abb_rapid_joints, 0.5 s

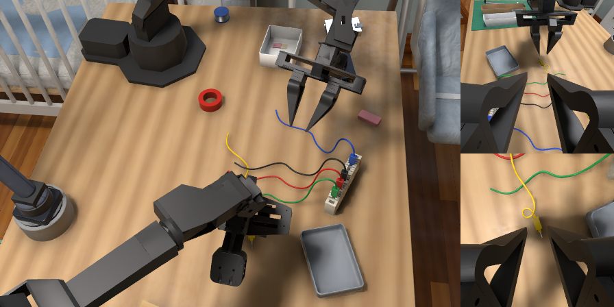R joints 54 50 44 10 73 140, 389 46 58, -1 27 -96, 100 4 0, 27. L joints 15 20 90 54 77 78, 447 201 163, -19 -77 -61, -98 20 5, 26. Camera 527 -341 833, -22 55 -81, 96 27 -8
T_ROB_R: MoveAbsJ [54.2,50.0,44.2,10.3,73.5,140.0], vmax, fine, tool0;
T_ROB_R: g_MoveTo 27.0;
T_ROB_L: MoveAbsJ [14.8,20.0,89.9,54.3,77.4,77.9], vmax, fine, tool0;
T_ROB_L: g_MoveTo 26.2;

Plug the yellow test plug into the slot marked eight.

T_ROB_R: MoveAbsJ [53.0,53.3,43.3,12.8,73.2,129.9], vmax, fine, tool0;
